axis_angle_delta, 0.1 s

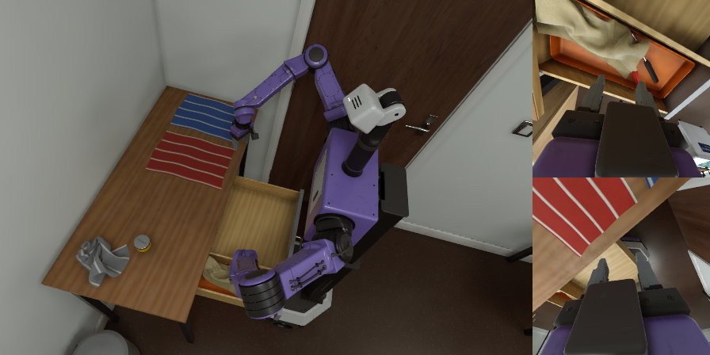R 458 -254 281, 0 0 -100, -50 -87 0, 51. L 307 286 131, 0 0 -100, -98 -21 0, 56. Base. Camera 302 655 1365, 0 -58 -82, -97 -20 14

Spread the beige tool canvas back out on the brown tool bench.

right position: 0.0 0.0 0.0
left position: 0.5 0.5 -0.1; rotation: 0.00 0.00 -1.00 8.5; gripper: 5.3
base: 0.0 0.0 0.0
